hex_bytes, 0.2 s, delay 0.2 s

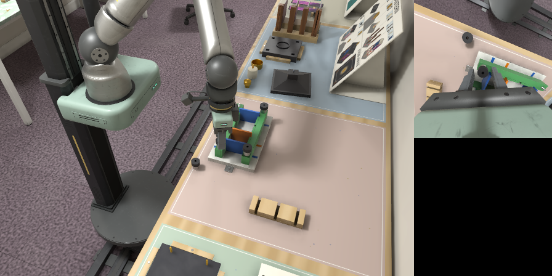R 27 676 675, 0 100 0, -8 0 100, 40. Camera 754, -1 71 71, 100 2 0

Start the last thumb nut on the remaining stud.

80F7F777E8037FB796A2D
